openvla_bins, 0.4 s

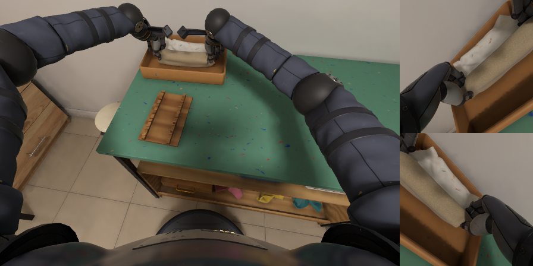R 44 -297 693, 7 46 88, -3 -88 46, 2, tips 16 42 124, 20 65 125, 4 52 126, -13 53 122, -27 55 110. L -160 -318 706, -4 45 89, -28 85 -44, 3, tips 15 -35 124, 21 -54 126, 4 -51 125, -12 -47 122, -28 -49 109. Base. Head 0 58. Camera 1260, 0 -53 -85

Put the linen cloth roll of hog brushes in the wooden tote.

127 140 129 127 127 128 0 128 128 128 128 128 128 128 128 128 128 128 128 128 128 128 127 140 130 126 128 128 0 128 128 128 128 128 128 128 128 128 128 128 128 128 128 128 128 128 128 128 128
